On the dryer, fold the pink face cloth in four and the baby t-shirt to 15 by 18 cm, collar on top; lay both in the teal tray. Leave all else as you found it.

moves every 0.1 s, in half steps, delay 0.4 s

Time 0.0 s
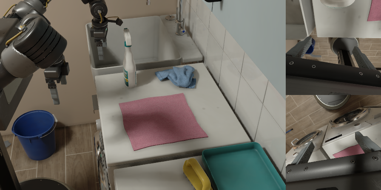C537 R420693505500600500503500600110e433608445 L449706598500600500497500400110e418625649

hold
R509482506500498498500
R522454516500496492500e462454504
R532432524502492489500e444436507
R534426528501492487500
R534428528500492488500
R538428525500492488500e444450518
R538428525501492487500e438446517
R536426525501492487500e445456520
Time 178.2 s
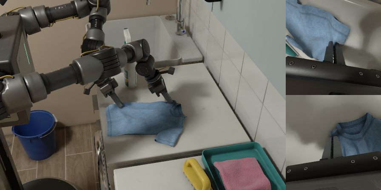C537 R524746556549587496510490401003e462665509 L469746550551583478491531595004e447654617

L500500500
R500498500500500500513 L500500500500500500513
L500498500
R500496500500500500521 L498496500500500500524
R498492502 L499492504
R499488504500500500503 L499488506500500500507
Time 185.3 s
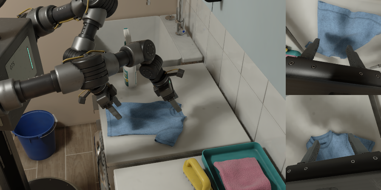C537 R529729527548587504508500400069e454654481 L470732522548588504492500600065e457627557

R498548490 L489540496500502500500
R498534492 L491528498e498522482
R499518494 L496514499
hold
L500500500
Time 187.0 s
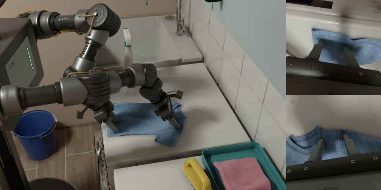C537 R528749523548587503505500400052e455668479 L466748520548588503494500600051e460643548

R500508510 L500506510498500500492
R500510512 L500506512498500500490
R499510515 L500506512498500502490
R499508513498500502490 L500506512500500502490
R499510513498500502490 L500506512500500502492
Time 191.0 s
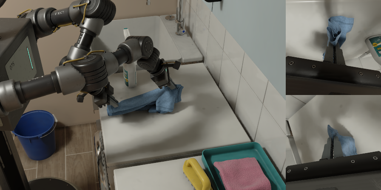C537 R526721550546584530505531405004e454656483 L466735540547583529495469595004e456631549

R500500492512500500500 L498500498504500501500
R501502485518500500500 L499500494508500500500
R501502484523500501500 L500502492510500500500
R503504483525500501500 L499502494510500500500
R503504485523500501500 L499502496508500500500
R501506487523500501500 L499504496508500500500
R501508487520500500500 L499504496506500501500
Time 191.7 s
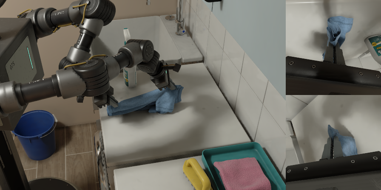C537 R526721549547581535505537407004e456658476 L465735539547583532495467594004e455631547

R501512485515500501500 L499506496504500501500
R501516485510500500500 L499506496504500501500
R501520487508500500500 L499508496
R503522487508500500500 L499510496502500500500
R503524487508500500500 L499512494502500500500
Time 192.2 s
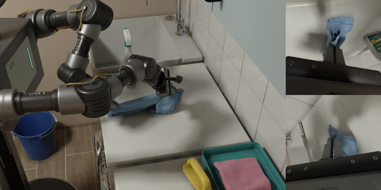C537 R526723545546573551504555417004e458665459 L465736538546580538495460591004e454633542

R501526487508500500500 L499512494504500499500
R503526485506500501500 L498510492
R501524487 L498510492
R501524487 L500510492
R501526487498500498500 L500512492e496506491
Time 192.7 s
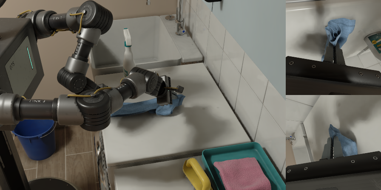C537 R527728541546569556504561421004e458671452 L465739537546579540495457590004e453636539

R501526485496500499500 L500512490e496506489
R501524485 L500510488498500500500
R501522487496500501500 L500508488
R501526487496500501500 L500510488e504518497
R500522488496500499500 L500510488e503522495
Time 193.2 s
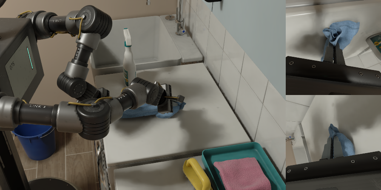C537 R527735538546568558504563422004e458677449 L465742535546579541495456590004e452639536

R501520484496500499500 L501510485
R500516482494500499500 L501506484496500499500
R502514481492500500500 L500506482494500499500
R502512481492500500500 L500506480492500500500
R502512481492500500500 L499506478492500500500
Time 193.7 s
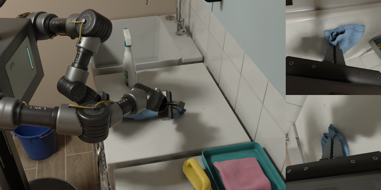C537 R528741534546570555504560420004e457679448 L465744532546579540495457590004e453642535

R501510477492500500500 L501504475492500500500
R501508475492500500500 L501504475492500500500
R500506480494500499500 L502504479492500500500
R499506486494500501500 L501502485494500499500
R501502494496500501500 L500500492
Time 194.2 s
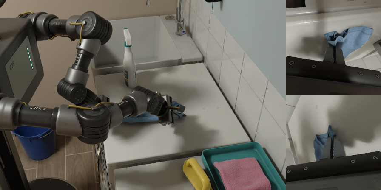C537 R528745529546573550505555416004e457679448 L465746527546581536495462592004e453644534

hold
hold
hold
R500498500500500500512 L500498500500500500513
R500496500500500500523 L500496500500500500524
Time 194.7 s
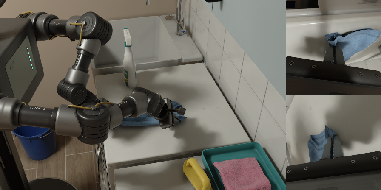C537 R528746525546576546505550413004e457678447 L466747522546583531495467594004e453644534

R499492496 L500494500496500499500
R501488494500500500508 L498490500492500500515
R500478492 L500478500487500499500
R501468494 L500468502487500499503
R499454496e502466491 L500456502489500498500
R498450500500498500508e503460493 L498450502488498500503e494442528
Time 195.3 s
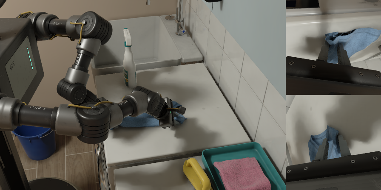C537 R528746524546576546505550413027e457677446 L466746522547583531495468595028e453643535

R494454499493490497500 L495450513484488503500e496440542
R488468500487482495505 L493456526481474506503
R486472503482476493500 L492462532479468508500
R487474505482474493506 L492464532479468508503
R484474503482474493500 L492462532479468506500e497450566
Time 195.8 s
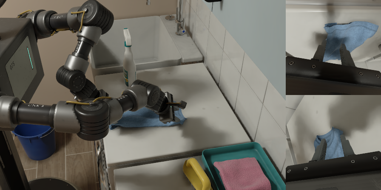C537 R529736523546576546505550413039e458671444 L466737522547585522494478597036e454634541

R482474502482474493505 L492460530479466506503e489444568
R482472502482476493500 L490460529479466508500e493454575
R484472501482476493506 L490462531477468509503e497468582
R488474502482476493500 L492462532477468509500
R486474503482474493505 L494462532477466507504
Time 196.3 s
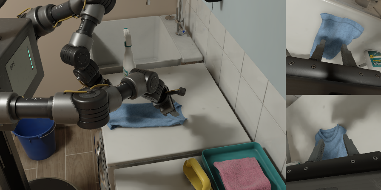C537 R525729524541580544525537410050e458661446 L464727530537591516470495595042e455622559

R484472503482474493500 L492462528479466508500
R484472499483474495506 L492460528479468508503
R485470499483476495500 L492460528479468508500
R486472501482476493505 L494462530479468506503
R484474503482474493500 L491466535485466507500
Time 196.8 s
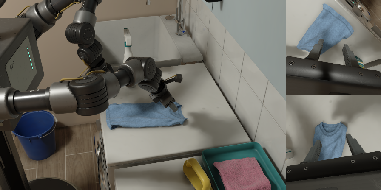C537 R521722524537584540547520414066e457652449 L462717537527596507443510581052e454613580

R484474503484474493505 L487472537493466507504
R481478506489472496500 L487476537497466507500
R473488510496470499505 L487478537499464506504e474482534
R470492514498468500500 L488478539499464506500e472482534
R469492517498468500504 L488478539497466507503e473486538
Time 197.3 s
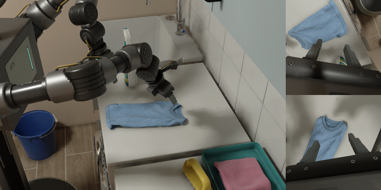C537 R517715524533588534566504425077e455642453 L460707545520598497421518558058e449609602

R469490517498466500500 L486476540497466507500
R469490517500466502505 L486476540497464507504
R468492515500468502500 L485478538497464507500
R468492515498468500505 L487478537497466507504
R468492515498466500500 L488478539499466506500
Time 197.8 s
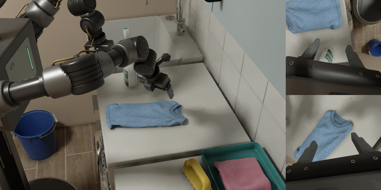C537 R511711527525589537584499446091e454637454 L456701555515599500406514530069e443605612

R469490517498466500504 L488476539499464506503
R468490515498468500500 L486476540497464507500
R468490513498468500505 L485476538497466507504
R470492512498468502500 L485478538497466507500
R472492514500468502500 L487476537497464507504e465498536
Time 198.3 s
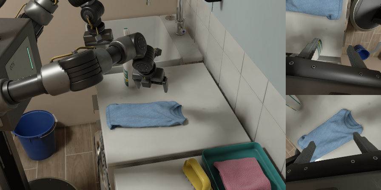C537 R503709531512590542596499473101e453635454 L453695566509600501400509499077e436604623

R482496510500480500500 L488476539497464507500
L487478535499468506500
L492486520499480504500
hold
L502500500
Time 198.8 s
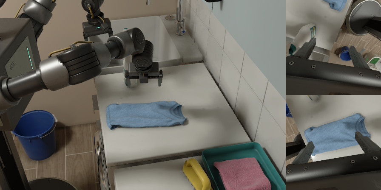C537 R495707535499590543600500502110e452632458 L449689576503600500406503467088e428604634

hold
hold
hold
R498514500500500500496
R498532500500500500488
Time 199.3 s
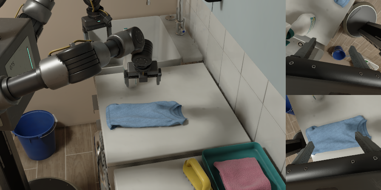C537 R494706536498591542600499505110e452632458 L448686581500600499412500453088e424605639

R498550502
R497560505500500502492
R495564505
R495564505500500500493
R497564505
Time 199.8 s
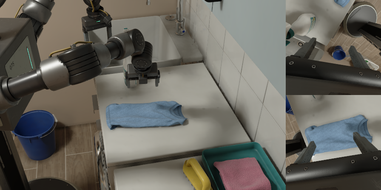C537 R494709536498591542600499505098e453633458 L448686581500600500412500453088e424605638

R497564505500500500492
R497562505500502500500
R497564505500502500493
R497564505
R496562503500500500496
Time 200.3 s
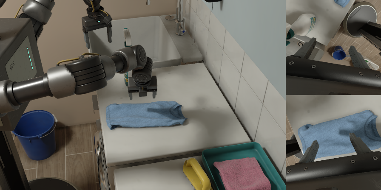C537 R493726537498591542600500505083e456644459 L448686581500600500412500453088e424605638

R496550503
R498536502
R498518502
R498506500
hold
